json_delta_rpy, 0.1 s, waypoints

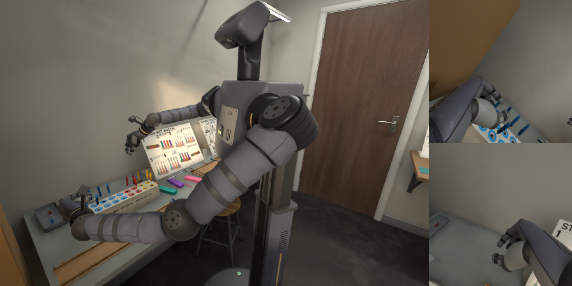R 459 -482 223, 37 21 -90, 50 -87 0, 5, tips 15 32 125, 15 61 125, 7 43 74, -10 40 66, -21 39 59. L 614 -192 176, -23 -95 -20, -97 25 -7, 6, tips 15 -32 125, 16 -62 126, 6 -44 74, -10 -40 66, -22 -39 60. Base. Camera 383 577 603, -34 -88 -32, -94 35 1

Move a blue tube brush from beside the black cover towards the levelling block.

{"right": {"position": {"x": -0.3, "y": 0.3, "z": 0.1}, "grip": 0.06, "thumb": {"thumb_x": 0.1, "thumb_y": 0.1, "thumb_z": 0.1}, "index": {"index_x": -0.2, "index_y": 0.4, "index_z": 0.0}, "middle": {"middle_x": 0.0, "middle_y": -0.1, "middle_z": 0.0}, "ring": {"ring_x": 0.0, "ring_y": 0.0, "ring_z": -0.5}, "little": {"little_x": 0.1, "little_y": -0.7, "little_z": -0.2}}, "left": {"position": {"x": -29.8, "y": 14.6, "z": 36.1}, "rotation": {"roll": 8.4, "pitch": -16.3, "yaw": -13.8}, "thumb": {"thumb_x": 0.1, "thumb_y": -0.5, "thumb_z": 0.0}, "index": {"index_x": 0.2, "index_y": 0.6, "index_z": 0.2}, "middle": {"middle_x": 0.0, "middle_y": 0.0, "middle_z": 0.1}, "ring": {"ring_x": -0.1, "ring_y": -0.9, "ring_z": -1.4}, "little": {"little_x": 0.4, "little_y": -0.5, "little_z": -0.3}}, "base": {"forward": -0.4, "left": 0.0, "turn_left": 0.0}}
